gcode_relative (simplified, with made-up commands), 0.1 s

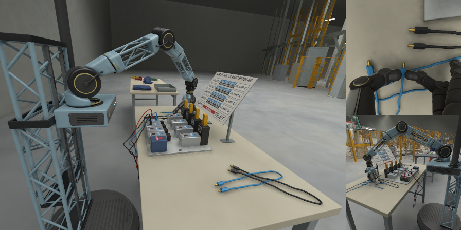R 732 437 876, -5 1 -100, -99 14 5, 5, tips 0 -16 157, 30 114 165, 0 13 160, -30 114 166. Base. Camera 311 -829 1309, 21 92 -32, 98 -21 5

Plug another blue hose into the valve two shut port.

G91 G1 X0.9 Y1.8 Z16.6 A0.3 B-0.9 C-1.8 S0.0
M100 (middle) 0.0 -1.0 0.0
M100 (ring) 0.0 -0.6 1.0
